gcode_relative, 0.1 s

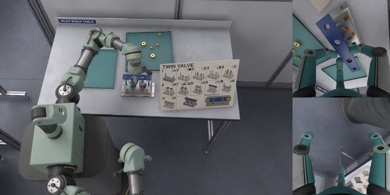R 356 -140 185, 0 0 -100, 0 100 0, 142, tips 0 -82 147, 71 41 147, -71 41 147. L 386 394 129, 1 6 -100, -10 -99 -6, 26, tips 0 29 133, 12 -12 130, -11 -12 130. Base. Camera 412 -413 1436, 1 45 -89, 100 -7 -2

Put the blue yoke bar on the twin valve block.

T2 G91 G1 X0.7 Y-0.5 Z-2.5 A0.0 B0.0 C0.0 S10.9
T2 M100 (thumb) 0.0 0.9 0.3
T2 M100 (index) -1.1 -1.9 -0.9
T2 M100 (middle) 1.9 -1.9 0.0
